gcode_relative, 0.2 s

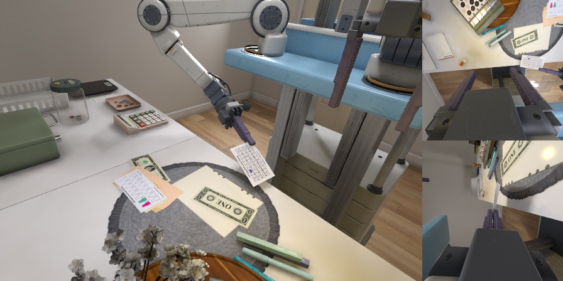R 433 -59 841, 22 92 -33, -8 -32 -95, 2. L 550 214 1079, 0 0 -100, 0 -100 0, 80. Camera 932 300 1206, -59 -62 -52, -75 66 6

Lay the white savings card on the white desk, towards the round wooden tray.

T1 G91 G1 X12.4 Y-1.2 Z7.2 A0.0 B0.0 C0.0 S0.0
T2 G91 G1 X0.0 Y0.1 Z0.0
